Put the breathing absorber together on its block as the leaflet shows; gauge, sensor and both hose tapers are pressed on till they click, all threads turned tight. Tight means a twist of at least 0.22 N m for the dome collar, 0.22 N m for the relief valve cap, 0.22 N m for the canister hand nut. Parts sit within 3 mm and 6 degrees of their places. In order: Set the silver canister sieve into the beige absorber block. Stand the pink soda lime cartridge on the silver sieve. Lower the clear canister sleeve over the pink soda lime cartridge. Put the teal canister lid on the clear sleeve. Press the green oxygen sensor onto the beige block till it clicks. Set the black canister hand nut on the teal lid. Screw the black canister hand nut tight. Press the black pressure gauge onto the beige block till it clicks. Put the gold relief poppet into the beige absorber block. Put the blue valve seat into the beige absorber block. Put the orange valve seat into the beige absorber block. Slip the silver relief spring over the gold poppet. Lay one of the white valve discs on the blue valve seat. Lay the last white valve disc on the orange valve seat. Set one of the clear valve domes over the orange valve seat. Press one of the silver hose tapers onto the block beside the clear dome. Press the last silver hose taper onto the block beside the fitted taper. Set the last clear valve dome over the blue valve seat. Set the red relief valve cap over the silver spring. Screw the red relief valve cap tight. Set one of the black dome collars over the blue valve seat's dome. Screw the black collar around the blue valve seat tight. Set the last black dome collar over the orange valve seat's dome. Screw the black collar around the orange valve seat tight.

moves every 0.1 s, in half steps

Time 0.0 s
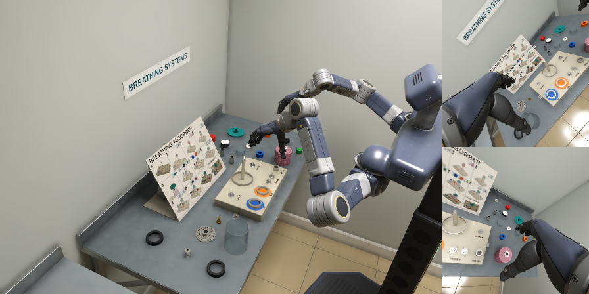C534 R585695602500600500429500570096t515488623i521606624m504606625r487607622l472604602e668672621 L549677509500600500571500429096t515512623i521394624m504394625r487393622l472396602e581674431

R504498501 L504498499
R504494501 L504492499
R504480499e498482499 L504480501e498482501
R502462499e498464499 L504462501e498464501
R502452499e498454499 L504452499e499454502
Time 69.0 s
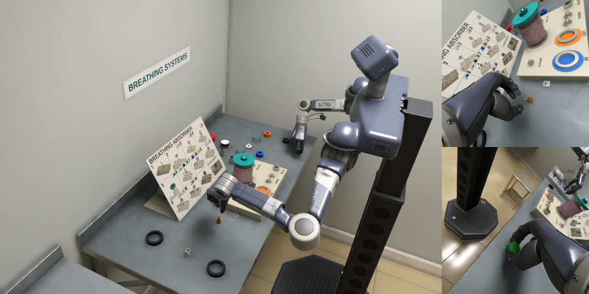C534 R615770645500600500472500404027t515523624i524563625m507567625r490540566l479539560e689703647 L509752513500600500523500403020t515470624i524436625m506436625r490460566l479461559e570703437

R499486498500502500500t501510498
R490474491500506500500t501511497i499494498m499495498r500500497l501501497
R468468479500514500500t501512497i499493498m499494498r500500497l501500497
R446466468500524500500t501513497i499492498m499493497
R432470458500532500500t501514497i499492498m500492498r500500497l500500498e481504510
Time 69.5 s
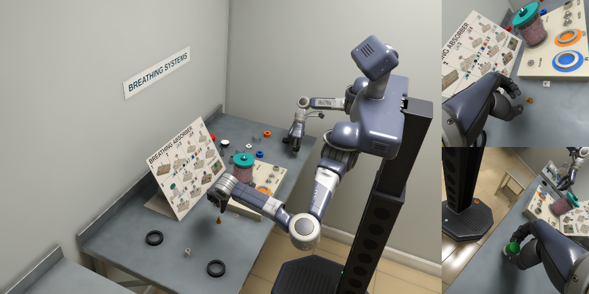C534 R609764642500600500462500408023t515526624i523563625m506565625r490540561l480539555e688703647 L509752513500600500523500403020t515470624i524436625m506436625r490460566l479461559e570703437

R427474454500534500500t501515496m500492497r500500497l500500498e476504512
R425476454500534500500t501517495i499491497m500492497l500500498e470506513
R425478454499534502500t501519495i499490497m500491497r499501498l500501498e465508514
R426478452499534502500t501521494m500490496e461506515
R426478452499536502500r500501498e454502517
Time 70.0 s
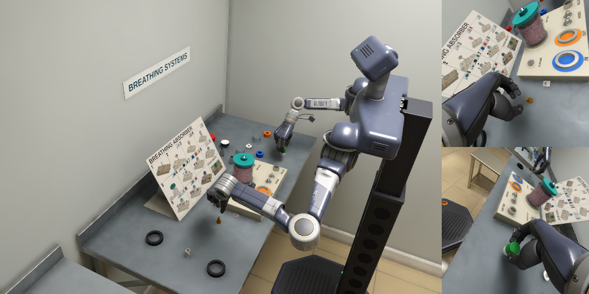C534 R588758629501600500435501424022t515526624i524562625m506565625r490541558l479540552e679704651 L509752513500600500523500403020t515470624i524436625m506436625r490460566l479461559e570703436

R425478454499536502500r500501499l500501499e446502517
R425480454500534500500e440504517
R425480454500534500500e430500517
R425480454499534502500t502521494r500501499l500501500e424498513
R425480454499536502500
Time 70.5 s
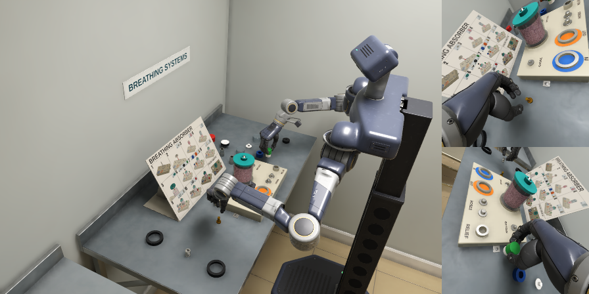C534 R567752617501600500414501449022t514526624i524562625m507565625r490542556l478541551e661704656 L509752513500600500523500403020t515470624i524436625m506436625r490460566l479461559e570703436

R425482454500536500500
R431488455500532500500
R438496461499530502500
R459508475499522502500
R481518487500512500500
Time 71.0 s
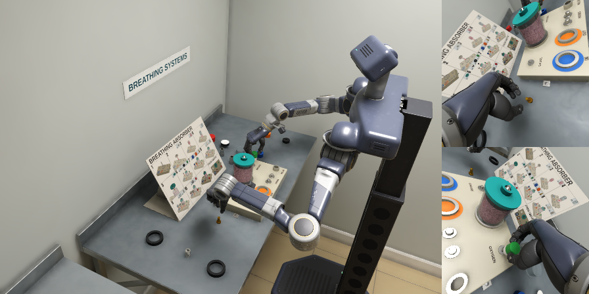C534 R549751606500600500403500474022t514527624i524562625m507565625r490542556l478542551e641707654 L509752513500600500523500403020t515470624i524436625m506436625r490460566l479461559e570703436

R497514495
R502504501
hold
hold
hold
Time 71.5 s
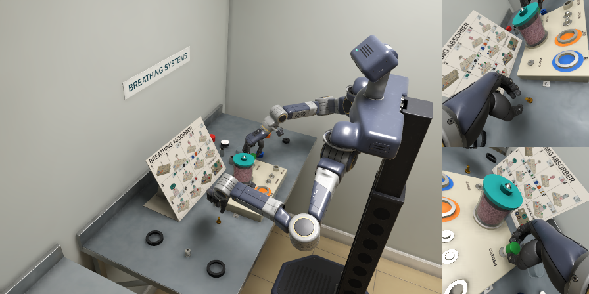C534 R548752606501600500403501476022t514527624i524562625m507565625r490542556l478542551e640708653 L509752513500600500523500403020t515470624i524436625m506436625r490460566l479461559e570703436

R504504499501500504500t503520494r499501500
R507508498500500506500
R507510498
R502508499
R502508501
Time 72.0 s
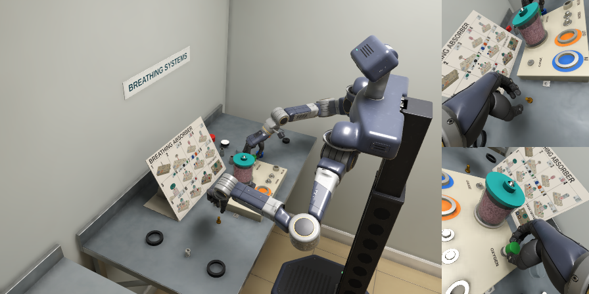C534 R549755605498600500403498476022t515526624i524562625m507565625r489543556l478542551e642710653 L509752513500600500523500403020t515470624i524436625m506436625r490460566l479461559e570703436

R502508501
hold
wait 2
Rt504532488i497484494m499484493
R502500501t506545477i496477490m498477488
R502504501e497496503
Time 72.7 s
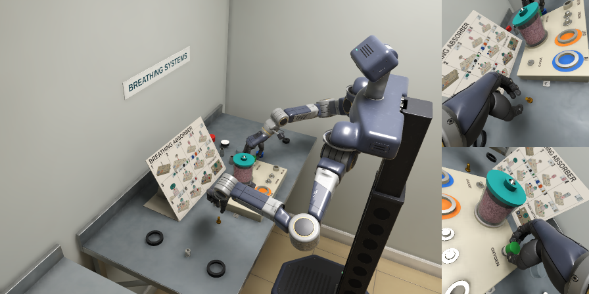C534 R549756605498600500403498476021t515527624i524562625m508564625r489543556l478542551e642710652 L509752513500600500523500403020t515470624i524436625m506436625r490460566l479461559e570703436

R502508501t506546476i496476489m497475487
R502508501
R502508501t508547475
R503510503i501475489m498478488
R503514503
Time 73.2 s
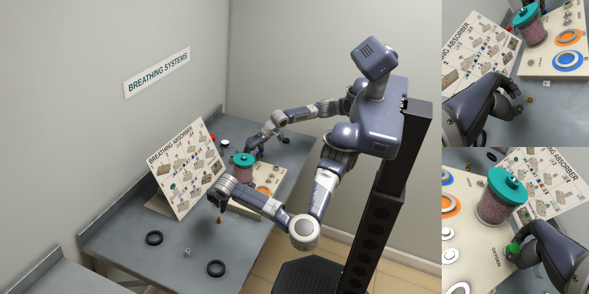C534 R548757605497600500403498476021t518526624i520562625m507563624r489543556l478542551e642711652 L509752513500600500523500403020t515470624i524436625m506436625r490460566l479461559e570703436

R504520501
R504524499t504548475i494478491m493476488
R504528499t505548474i493479490m493478489
R504532501
R503532505i500476489m497477489
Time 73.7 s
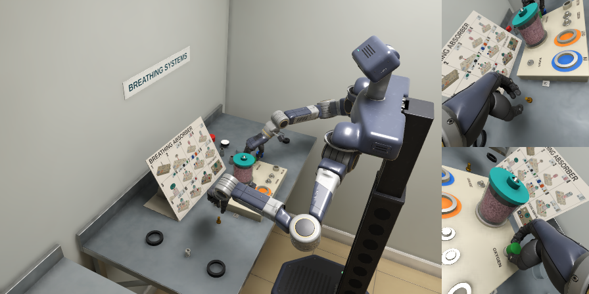C534 R548758605497600500403497476021t513526624i519561625m508563624r489543556l478542551e643711652 L509752513500600500523500403020t515470624i524436625m506436625r490460566l479461559e570703437

R502532507
hold
hold
R499518510t510544478i502478491m506480491
R500510508t508540483i502480493m506483493
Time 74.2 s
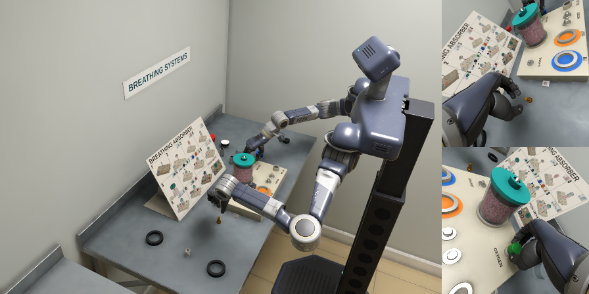C534 R549758604497600500403497476020t512527623i519562625m499563624r489543556l478542551e642711652 L509752513500600500523500403020t515470624i524436625m506436625r490460566l479461559e570704437

R500504508t507536485i502482493m506485493
R501500504t505533487i500484494m504486494
R501498502t503531488i499485494
Rt502530489i497486495m501486494
R502498499t502529490m501487494
Rt501522494i498490497m501490496
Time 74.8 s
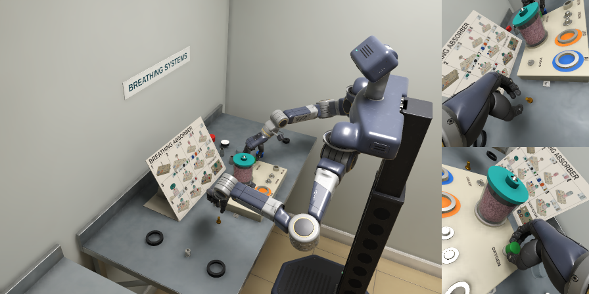C534 R548758605498600500403498476021t516527624i524562625m505564625r489543556l478542551e642711652 L509752513500600500523500403020t515470624i524436625m506436625r490460566l479461559e570703436

R502500501t500508499i500496499m500496499
R502502501t500499500i501501500m499500500
Rt500498500i500502500m499502500
Rt500498499i500503499m499503499
Rt500497500i500504500m500504500
Rt500495500i500508500m501507500r500498503l501498503
Rt500497500m502505500r500499503l500499503
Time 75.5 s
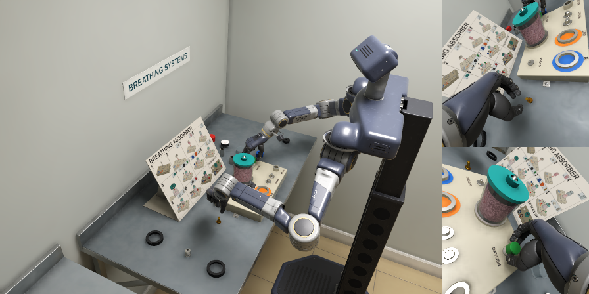C534 R548758605498600500403498476032t515522624i524567625m504569625r489543557l478542552e642711652 L509752513500600500523500403020t515470624i524436625m506436625r490460566l479461559e570703436

Rt500499500r500498507l501498505
R504496499m501501500r500500504l500499503
R502482499i499501500r500500504l500500503
R505468503t500501500r500500502l500500502
R519466523r500500502e517476515
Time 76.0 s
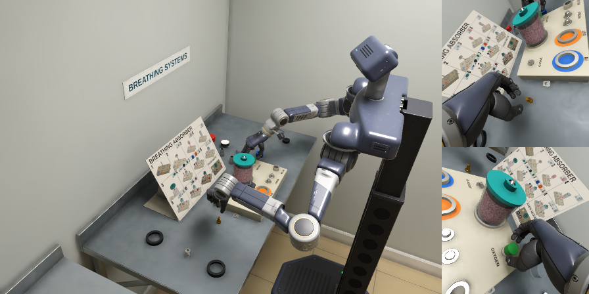C534 R549755605498600500403498476037t515521624i524572625m506572625r490541564l478540557e642710653 L509752513500600500523500403020t515470624i524436625m506436625r490460566l479461559e570703436

R537470547t500496500i500505500m500505500r500500502l501500501e545474518
R553486565t499493500i500507500m500508500l501500501e573480515
R564504579r500499501e589486507
R567514585t500496500
R565516585501500498500r500499501l500499501
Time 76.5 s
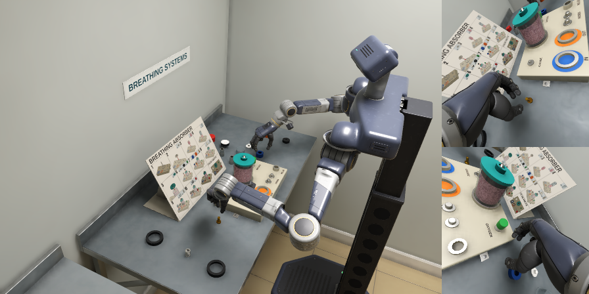C534 R562752623498600500403498476050t515515624i523579625m506580625r490541566l479540559e663705655 L509752513500600500523500403020t515470624i524436625m506436625r490460566l479461559e570703436

R565518585
R565518583
R565518583e567488482
R565518585
R565518585501500498500
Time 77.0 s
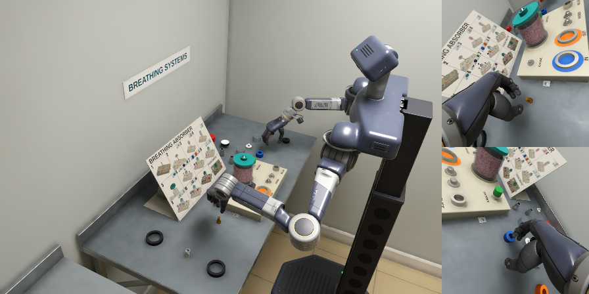C534 R578757644498600500403499476051t515514624i523579625m506580625r490540566l478539560e683703650 L509752513500600500523500403020t515470624i524436625m506436625r490460566l479461559e570703436

R565518583
R565518583e532500481
R565520583e522500485
R560522580501500498500e513504489
R554526570e506506493
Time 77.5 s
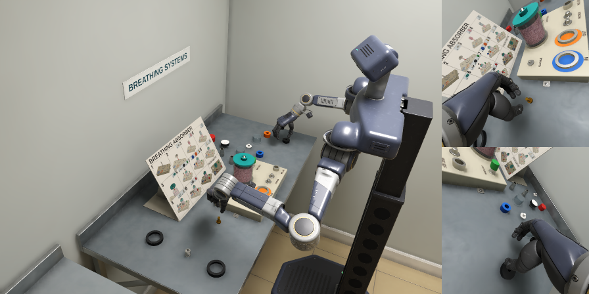C534 R597763669499600500403499477051t515514624i523579625m506580625r490540566l478539560e691704645 L509752513500600500523500403020t515470624i524436625m506436625r490460566l479461559e570703437

R539526549
R524522527
R512512511
hold
hold
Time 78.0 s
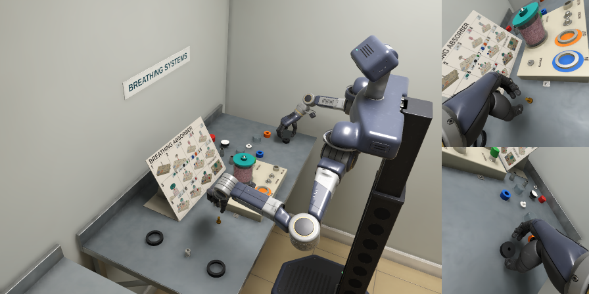C534 R603768677500600500403500476051t515514624i523579625m506580625r490540566l478539560e691705644 L509752513500600500523500403020t515470624i524436625m506436625r490460566l479461559e570703436

hold
hold
R501512498
R502524499t500505500i500496500m500496500
R502528499i500495500m500495500
